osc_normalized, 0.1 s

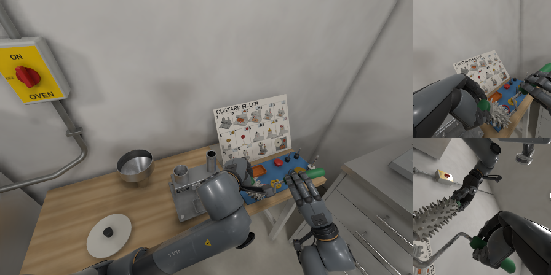R 510 -170 227, 93 35 15, -30 42 86, 19, tips 17 25 124, 25 60 125, 6 60 125, -14 61 121. L 477 -39 230, 26 -42 -87, -96 -20 -19, 20, tips 17 -28 123, 25 -65 125, 6 -64 124, -13 -40 62. Base. Camera 134 17 670, 75 17 -64, 21 -98 0

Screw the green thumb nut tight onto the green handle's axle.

[0.000, 0.000, 0.000, 0.000, 0.000, 0.000, 0.91, 0.000, 0.000, 0.000, 0.000, 0.000, 0.000, 0.000, 0.000, 0.000, 0.000, 0.000, 0.000, -0.002, 0.001, 0.001, 0.066, -0.107, -0.220, 0.88, 0.000, 0.000, 0.000, 0.000, 0.000, 0.000, 0.000, 0.000, 0.000, 0.000, 0.000, -0.011, 0.000, 0.000, 0.000]
